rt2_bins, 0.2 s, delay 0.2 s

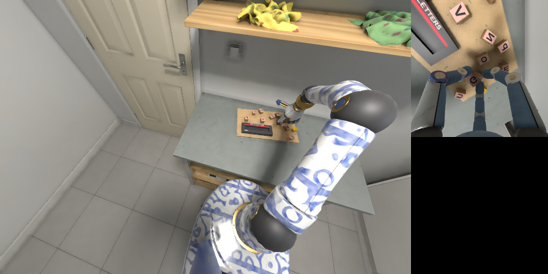R 645 -114 81, 26 0 -96, 64 -74 18, 24, tips 0 -24 146, 12 7 144, -19 12 146. Base. Camera 6 172 723, 51 16 -85, 30 -95 0

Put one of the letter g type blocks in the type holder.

0 115 148 128 127 116 206 238 128 128 128 128 128 128 128 128 128 128 128 128
